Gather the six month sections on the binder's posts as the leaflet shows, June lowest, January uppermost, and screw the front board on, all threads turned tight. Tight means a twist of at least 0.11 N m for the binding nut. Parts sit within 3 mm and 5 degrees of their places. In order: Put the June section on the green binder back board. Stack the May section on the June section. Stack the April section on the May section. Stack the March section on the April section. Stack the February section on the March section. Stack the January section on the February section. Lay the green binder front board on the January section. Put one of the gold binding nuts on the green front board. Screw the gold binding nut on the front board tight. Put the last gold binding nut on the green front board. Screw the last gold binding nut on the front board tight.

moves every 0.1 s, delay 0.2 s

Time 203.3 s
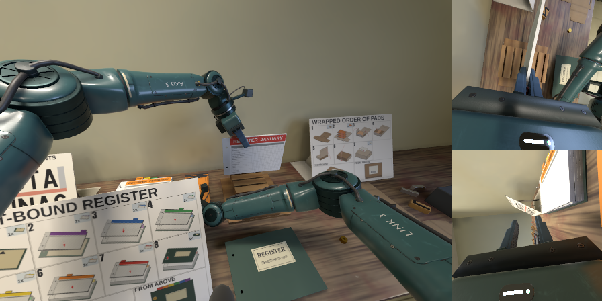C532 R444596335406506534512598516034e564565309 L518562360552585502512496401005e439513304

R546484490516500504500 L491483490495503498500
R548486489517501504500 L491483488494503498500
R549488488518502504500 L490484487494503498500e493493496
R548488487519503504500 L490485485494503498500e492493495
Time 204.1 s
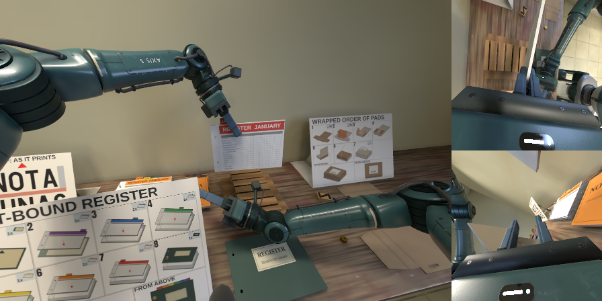C532 R486583325408480534506579561034e601561297 L510547350556582484503478402005e433509301

R546489487518504503500e530489473 L488491478492504500500
R544489488517503502500 L488493478493504500500
R541490489515503502500 L489494478493504500500
R536490491513502501500e522495470 L490495479493504500500
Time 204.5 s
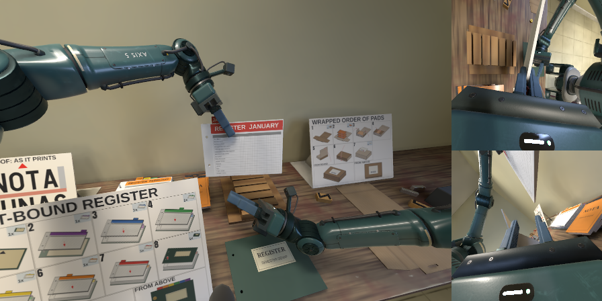C532 R508578319411467532508558581034e619556282 L504543339555578470496466406005e426508299

R530492493511502501500e517496475 L492497483494503500500
R523494495509501501500e512497481 L494498487495503500500
R513497497e506498490 L496498492
hold
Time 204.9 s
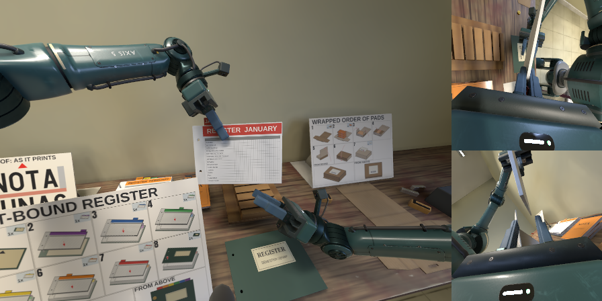C532 R521574316413461529509545589034e626554273 L501542332553575461492459409005e422508298

hold
hold
hold
R491497502500500499494
R483493504500500498487
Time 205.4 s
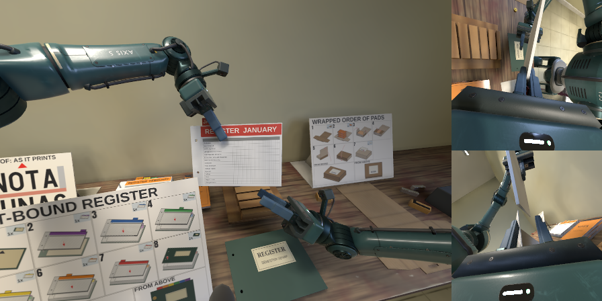C532 R523574315413460528509543590034e627554271 L500541331552575460491458410005e422508298

R480488506
R481485508
R484485508
R489487507 L500500500
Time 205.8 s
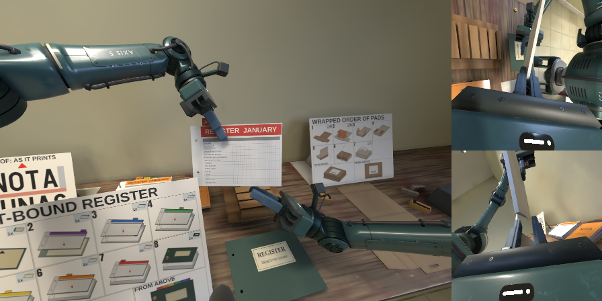C532 R516570317412461528510542590021e625554274 L500541331552575460491458410005e422508298

R494492504
hold
hold
R501500500500500500478
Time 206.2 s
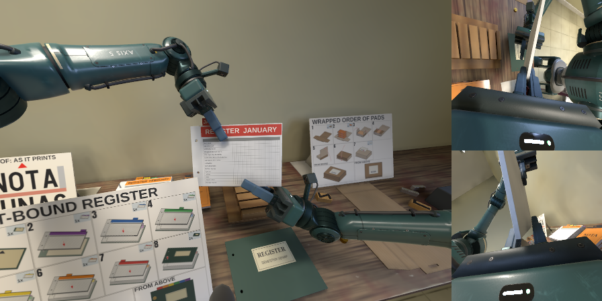C532 R512565320412461528510542590021e623554277 L500541331552575460491458410005e422508298

hold
hold
hold
hold
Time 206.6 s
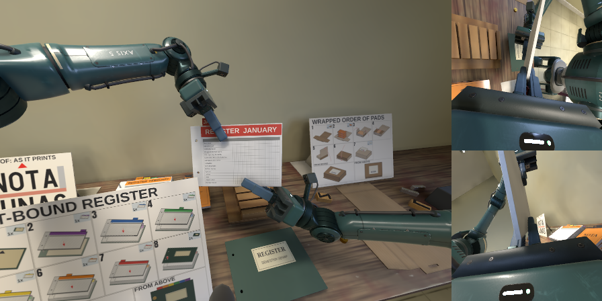C532 R512565320412461528510543590005e623554277 L500541331552575460491458410005e422508298

hold
hold
hold
L500500500500500500519
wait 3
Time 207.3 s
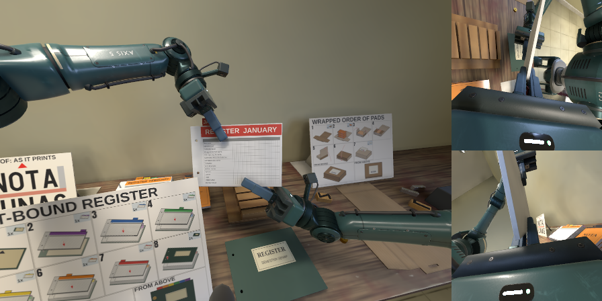C532 R512566320412461528510543590004e623554277 L500541331552575459491458410014e422508298

hold
hold
L500495503
L500486507
L500478510
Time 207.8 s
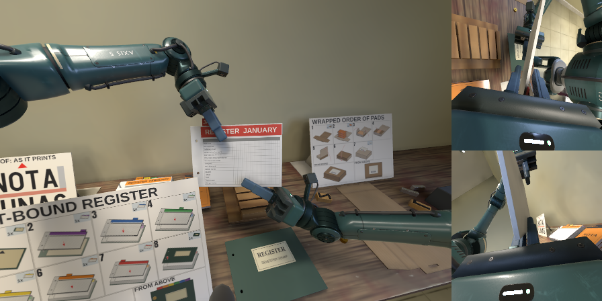C532 R512566320412461528510543590004e623554277 L500541331552575459491458410024e422508298

L500472513
L500471513
L500475512
R496501501499500500500 L498480508502500501500
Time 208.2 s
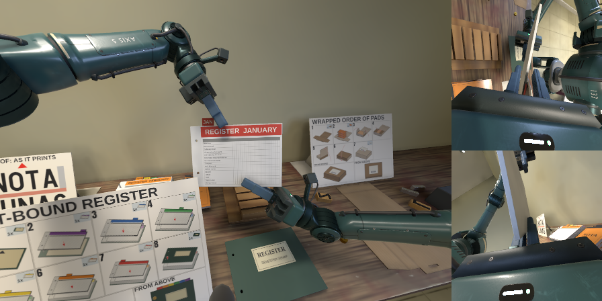C532 R512565320412461528510543590004e623554277 L500533335553575459491457410024e427506299

R489503504496499500500e492500511 L496484503504501500500
R481506507493498500500 L493488499506502500500
R474509509491497499500 L490491497508503501500
R469511511489496499500 L488493494510504501500
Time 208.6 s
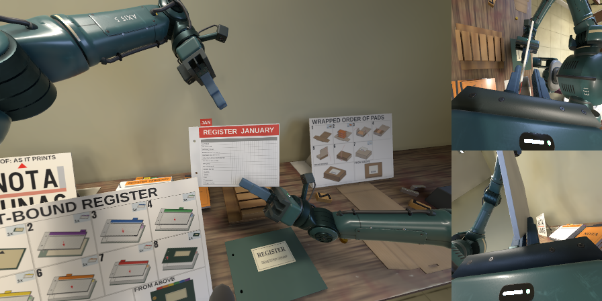C532 R509567321412462529509546588004e620554281 L499523338552576462490461408024e432503298

R465512512487496499500e474508526 L486494491511505501500
R461514513485496499500e470508527 L484496490511506501500e480488486
R458515514484496498500e467508526 L484497490512507502500
R455517515484496498500 L483498488513508502500
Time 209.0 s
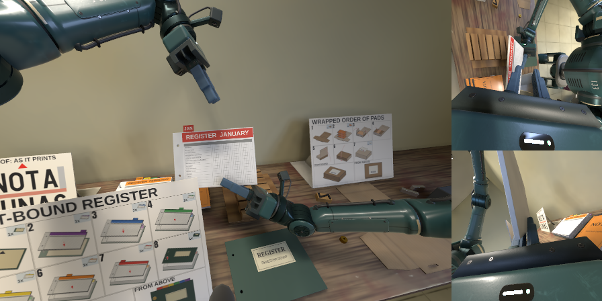C532 R497571325410468529505559580004e613557289 L494520336549582470486473405024e427500295

R453518515483496498500 L482499487513508502500
R452518514483496498500 L481500487513508503500
R452519514483497498500e458509518 L482500487513508503500
R452519513482498497500e455507516 L482500487513509503500
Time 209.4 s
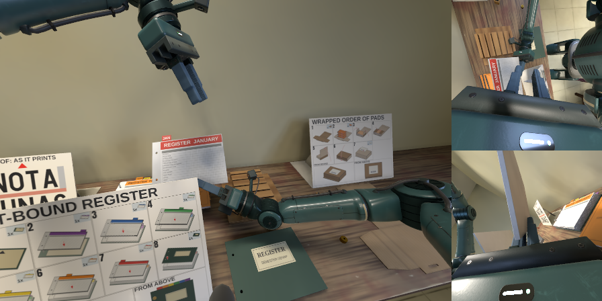C532 R477578332407477530502577564004e597562300 L487519331544588481475491403024e417496288

R451520512482498497500e455508512 L482501487513509503500
R452520512483499497500e454509509 L483501487513508503500
R454521511484500496500e454508506 L483501487513508502500
R456520510485501496500e456509502 L484501488512508502500
